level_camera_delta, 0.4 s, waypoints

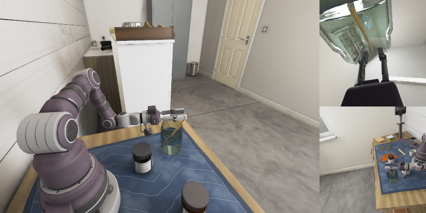R 70 255 398, 99 -6 10, -10 0 100, 26. Camera 1217, 0 49 87, 100 0 0

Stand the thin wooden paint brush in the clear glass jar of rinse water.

R499483500499500508523
